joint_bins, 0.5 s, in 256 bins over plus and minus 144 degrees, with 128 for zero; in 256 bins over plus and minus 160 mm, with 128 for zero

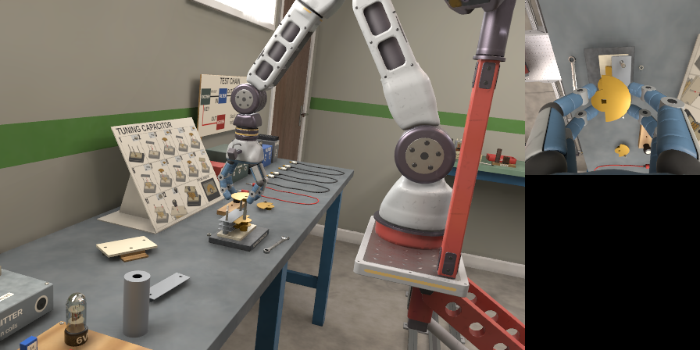R joints 1 23 126 -3 31 3, 673 -12 123, 0 -2 -100, 100 -2 0, 44, tips 19 -30 146, 18 30 147, -18 30 146, -18 -30 146. Torso joints 482. Base. Camera 282 1070 442, 29 -93 -22, -94 -32 9

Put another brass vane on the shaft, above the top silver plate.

128 132 129 128 123 129 57 128 128 128 128 128 128 128 128 128 128 128 128 128 128 128 128
